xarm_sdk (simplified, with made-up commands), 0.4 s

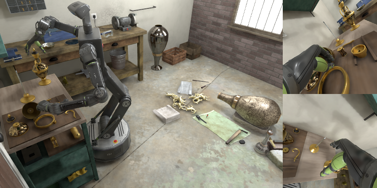R 427 11 1190, 0 0 -100, 100 0 0, 96, tips 15 -12 123, 21 106 124, 4 106 125, -13 107 122, -28 104 102. L 402 332 881, 36 -38 -85, -58 63 -52, 1, tips 15 -38 125, 24 -54 126, 7 -55 126, -10 -40 66, -21 -39 60. Base. Camera -20 1547 1785, -19 -79 -58, -97 24 0
right.set_servo_cartesian([426.8, 11.0, 1190.2, -179.9, 0.2, 90.2])
right.set_gripper_position(850)
right.move_thumb(15.0, -12.1, 123.1)
right.move_index(21.1, 105.7, 124.2)
right.move_middle(4.0, 106.3, 125.3)
right.move_ring(-12.5, 106.7, 121.6)
right.move_little(-28.2, 104.4, 102.2)
left.set_servo_cartesian([401.8, 332.3, 881.4, -148.6, 0.2, -137.3])
left.set_gripper_position(10)
left.move_thumb(15.2, -38.3, 124.6)
left.move_index(24.1, -54.2, 126.0)
left.move_middle(6.5, -54.5, 125.7)
left.move_ring(-9.7, -40.1, 66.4)
left.move_little(-21.5, -39.2, 60.0)
base.move(0.0, 0.0, 0.0)

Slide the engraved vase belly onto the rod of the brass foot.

right.set_servo_cartesian([426.7, 11.0, 1190.3, -179.9, 0.2, 90.2])
right.move_thumb(14.9, -12.0, 123.1)
right.move_index(21.1, 105.6, 124.3)
right.move_ring(-12.6, 106.7, 121.6)
left.set_servo_cartesian([402.1, 332.4, 888.5, -148.6, 0.2, -137.3])
left.set_gripper_position(0)
left.move_thumb(16.8, -54.2, 119.2)
left.move_index(21.6, -44.1, 122.4)
left.move_middle(5.5, -44.8, 121.7)
left.move_ring(-9.7, -40.1, 63.9)
left.move_little(-21.0, -39.3, 57.5)
base.move(0.0, -0.1, 0.0)
